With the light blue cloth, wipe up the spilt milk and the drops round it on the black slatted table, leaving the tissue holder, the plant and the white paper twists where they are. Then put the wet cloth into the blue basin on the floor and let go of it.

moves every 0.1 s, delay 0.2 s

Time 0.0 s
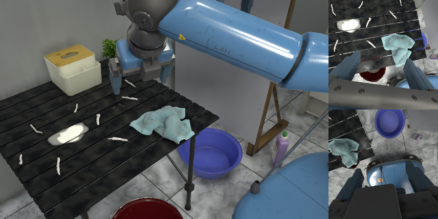C538 R539575443500600500582500557094e610542417 L482588388484588545593498537094e567551339

hold
R503499500500500501500 L502500503499501501500
R508499501501501502500 L505500508498502502500
R517498503502503504500 L510500516497503504500
R527496505503504507500 L514499524495505506500
R535495506504505508500 L517499528494506508500
R540495506504506508500 L517499529494507508500
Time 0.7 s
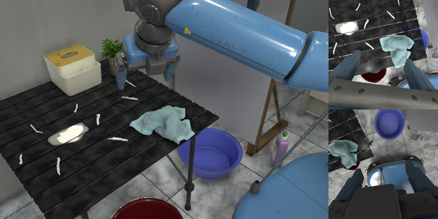C538 R546574444493600503584504554094e619546414 L486589394481589541594505532094e568551337

R542495506504508507500 L517500529494507507500
R543494506504511506500 L516500530494506507500
R544494506504512506500 L514500525495505507500
R546494506504511505500 L510500517497504505500
R547494505504510505500 L506500510
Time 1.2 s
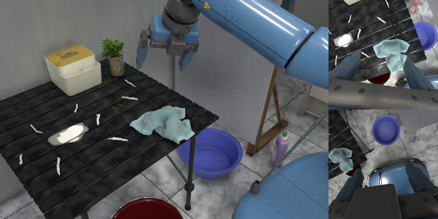C538 R567572448482598512590512541094e638551408 L494588409473590534596521521094e567551334

R546494506505510505500 L502499504500501500500
R543494506504510505500
R539494505503509504500 L500500500500500500500
R530496503503507503500 L500500500
R519498502502504502500
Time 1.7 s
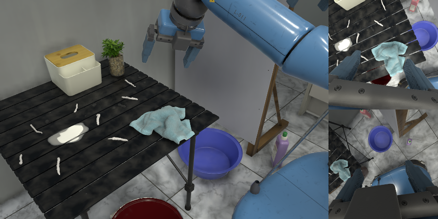C538 R594568451474594524595520523094e662549390 L496588412471590533595524517094e565551334

R510499501501502501500
hold
hold
hold
R500502500 L500502500
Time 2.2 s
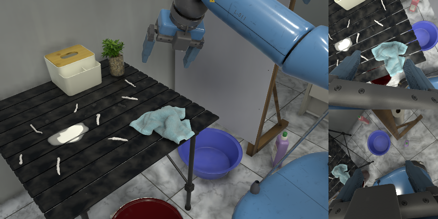C538 R599567452473593527596522520094e665548385 L496588412471590533595524518094e565551334

R500506500e500507501 L500506500e500506500
R500512500e500514501 L500512500e500514500
R500518500e500519501 L500518500e500519500
R500523500e501520499 L500523500e500520500
R500526500e502520498 L500526500e501521499
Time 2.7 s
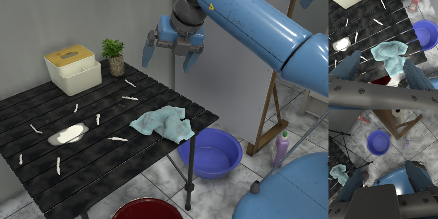C538 R599573452474593527596522520094e665553385 L496594412471590533595524518094e565556334

R500523500e501520499 L500523500e500521499
R500520500e500521501 L500520499e500520500
R500519500e500521501 L500519499e500520500
R500520500e500520501 L500520500e500520500
R500520500e500520500 L500521500e500520500
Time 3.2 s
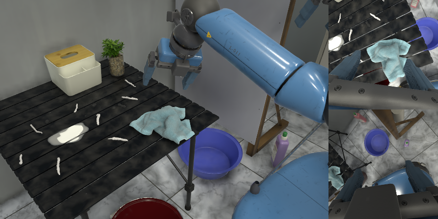C538 R599585452474593527596522520094e666564384 L496606412471590533595524518094e565567334

R500520500e500520500 L500520500e500520500
R500519500e500520501 L500519500e500520500
R500519500e500520501 L500519500e500520500
R500519500e500520501 L500519500e500520500
R500519500e500520501 L500519500e500520500
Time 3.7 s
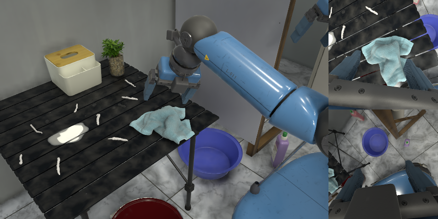C538 R599596452474593527596522520094e666575384 L496618412471590533595524518094e565578334

R500519500e500520500 L500519500e500520500
R500519500e500520501 L500519500e500520500
R500515500e499521502 L500515500e499520500
R500509500e498517503 L500509500e499516501
hold
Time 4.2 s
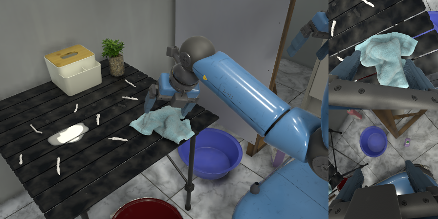C538 R599607452474593527596522520094e665586384 L496628412471590533595524517094e565589334

hold
hold
hold
hold
L500501500500500499500
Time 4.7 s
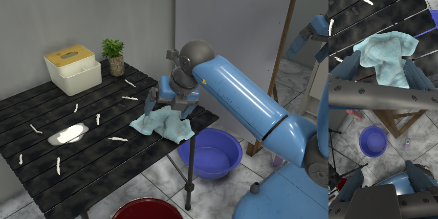C538 R599607452474593527596522520094e665588385 L496629412471590533595524518094e565591334

L500504500500500496500
L500508501500500493500
L499510501500499488500
L499512501499499486500
L499513501500500488500
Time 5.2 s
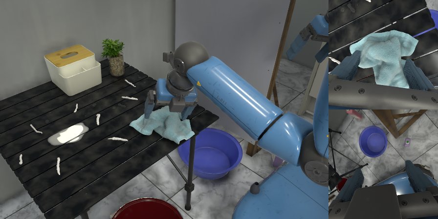C538 R599607452474593527596522520094e665588385 L496632413481593533597513518094e562591338

L500513501500500491500
L501513500
L501511500500500499460
L500507500500500500490
L500504500500500500490
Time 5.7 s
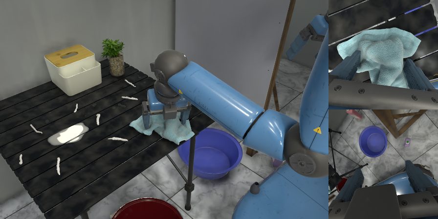C538 R599607452474593527596522520094e665588385 L496638413494594533598500518094e559592341

L500504500500500500490
hold
L501504499499500500490
L501504499499500500490
L500504499500500500490
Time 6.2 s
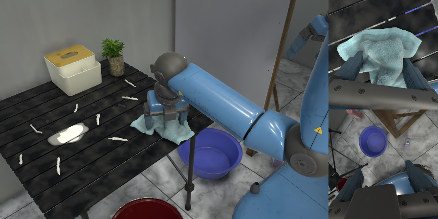C538 R599607452473593527596522520094e665588385 L496638413494594533598500518084e559592341

L500504499500500500490
L500504500500500500490
L500505500499500500490
L501504499499500500490
L501504499500500500490
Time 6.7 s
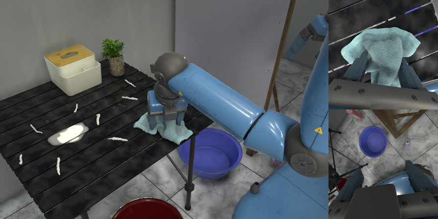C538 R599607452473593527596522520094e665588385 L496638413494594533598500518060e559592341

L500504499500500500490
L500504499499500500490
L500504500499500500490
L501505500500500500490
L501504499500500500490
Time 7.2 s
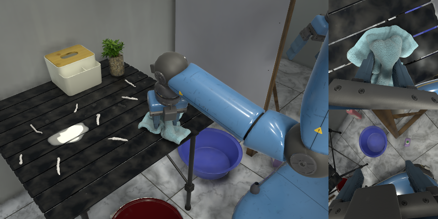C538 R599607452473593527596522520094e665588385 L496638413494594533598500518036e559592341

L500504499499500500490
L500504499499500500490
L500505500500500500490
L501505500500500500491
L501504499500500500492
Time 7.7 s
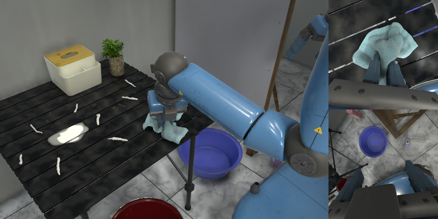C538 R599607452473593527596522520094e665588385 L496638413494594533598500518016e559592341

L500504499499500500493
L500504499499500500493
L500504499500500500493
hold
hold
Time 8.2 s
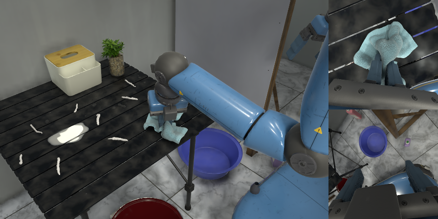C538 R599607452473593527596522520094e665588385 L496638413493594533598501518013e559592341

L500499499
L499491499
L497477500
L495463500
L494455500
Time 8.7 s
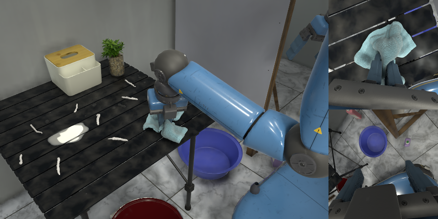C538 R599607452474593527596522520094e665588385 L495634413493594533598500518013e558592342

L492453499
L483456498499499500500
L472463497498498502500
L460478496497497504500
L452492494497497506500
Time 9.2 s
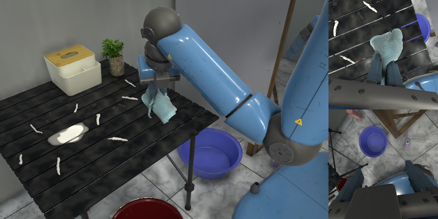C538 R599607452474593527596522520094e665588385 L489612412492594532598501519013e551591347

L449500493497496507500
L448502492497496508500
L447503492497496508500
L447503493496496508500
L448503493496496508500
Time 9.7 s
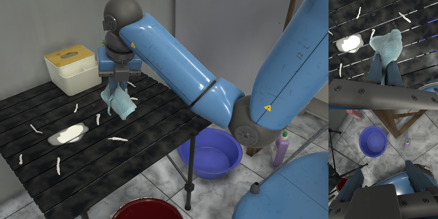C538 R599607452474593527596522520094e665588385 L459609408479594526596514525013e534587356

L449502493497496507500
L452502493497496507500
L458502494497496507500
L470502496498497505500
L482501498
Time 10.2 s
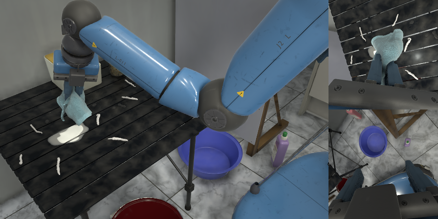C538 R599607452474593527596522520094e665588385 L433610404467593518592527530013e520581360

L492500499500499502500
L498500500
hold
L500500500500500501500
hold
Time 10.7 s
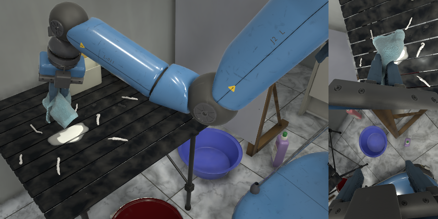C538 R599607452474593527596522520094e665588385 L428610404465592517590529532013e518580361

hold
hold
hold
hold
L500502500
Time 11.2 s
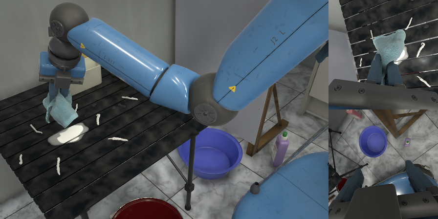C538 R599607452474593527596522520094e665588385 L428610404464592517590529531013e518580361

L500509500
L500520500
L500534500500500501500
L500541500
L500539500500500502500
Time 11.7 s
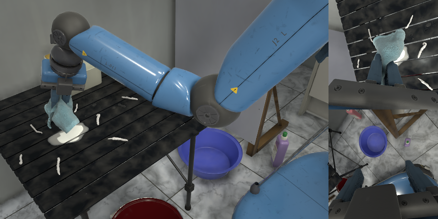C538 R599607452474593527596522520094e665588385 L428619404464592517590529531013e520581360

L500533500
L498526500
L495520498
L489511494
L485505491500500500500
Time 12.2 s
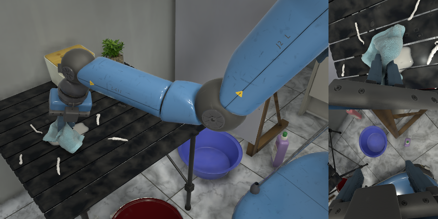C538 R599607452474593527596522520094e665588385 L427637404463591517590530531013e521581359

L485503488
L490502488
L502503490
L514503494
L520503500
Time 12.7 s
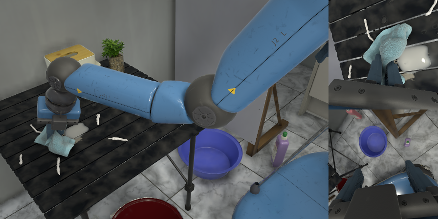C538 R599607452474593527596522520094e665588385 L422637399463591518590530531013e517580358

L520503506
L520503509
L519504510
L517504513
L513504516
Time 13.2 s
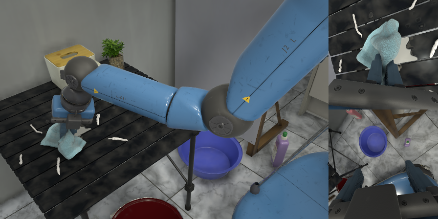C538 R599607452473593527596522520094e665588385 L431637401463591517590531531013e525584357

L507504519
L500504519
L493503515
L487503507
L484503498
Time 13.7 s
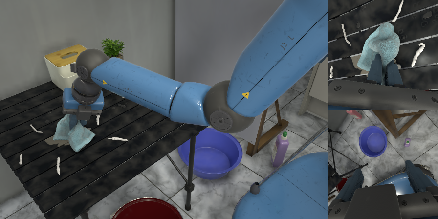C538 R599607452473593527596522520094e665588385 L433637410463592517590530531013e524583361

L483502491
L483503487
L484503486
L485503485
L487503484
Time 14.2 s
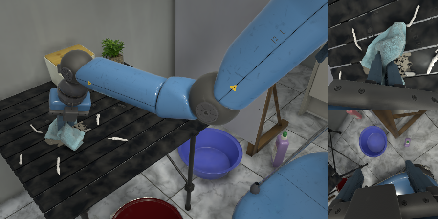C538 R599607452473593527596522520094e665588385 L424637406464591517590530531013e518579361

L492503483
L500503485
L510503492
L517503499
L520503506
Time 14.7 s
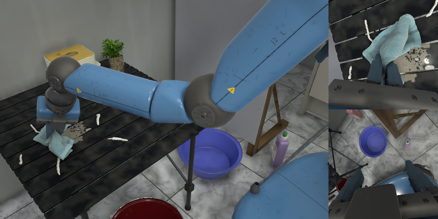C538 R599607452473593527596522520094e665588385 L422637399463591518590530531013e518580358

L519504511
L516504514
L514504516
L511504515
L508504512
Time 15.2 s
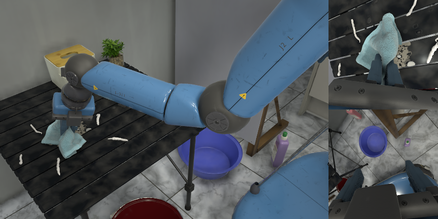C538 R599607452473593527596522520094e665588385 L430637405463591517590531531013e523583359

L505504507
hold
hold
L505503504
L509503508
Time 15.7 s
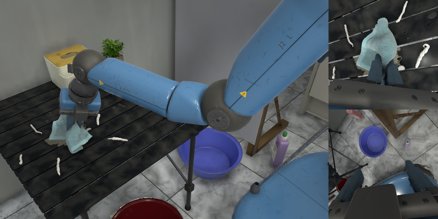C538 R599607452473593527596522520094e665588385 L432637408463591517590531531013e524583360

L512504509
L514503507
L515503502
L514503496
L509500491
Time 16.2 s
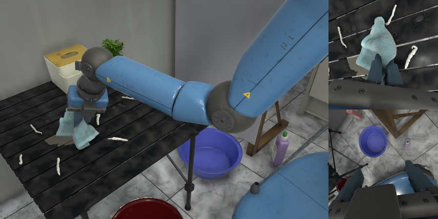C538 R599607452474593527596522520094e665588385 L438637411463591517590531531013e528584360

L503494490
L500481493
L498467498501499500500
L490461505504495501500
L480463512507490502500
